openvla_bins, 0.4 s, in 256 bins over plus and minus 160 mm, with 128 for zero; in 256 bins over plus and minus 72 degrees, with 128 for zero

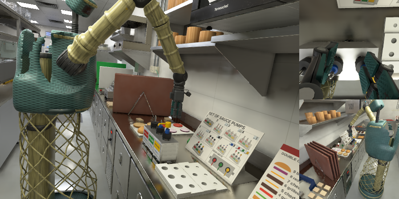R 161 87 1184, -8 98 19, 6 20 -98, 52. Base. Camera 544, 11 -98 -19

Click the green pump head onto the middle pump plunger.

163 142 194 121 183 134 123 128 128 128
